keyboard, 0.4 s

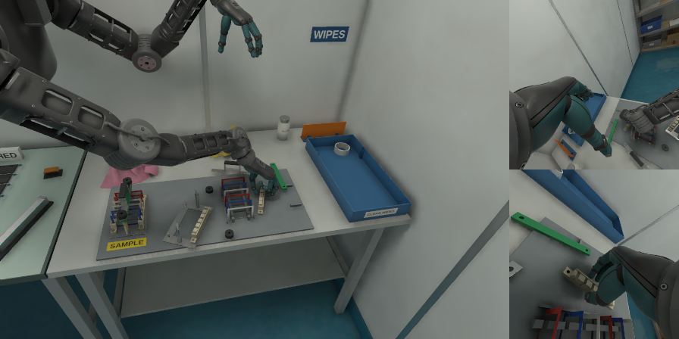R 62 730 774, -1 99 -17, 100 0 -7, 29, tips 15 25 124, 24 68 125, 6 69 125, -10 40 66. L -37 297 917, 4 99 -14, -87 10 49, 96, tips 15 12 123, 21 -106 124, 4 -106 125, -13 -107 122. Base. Camera 1568, 3 63 77, 100 -5 0

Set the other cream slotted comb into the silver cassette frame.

R> f7
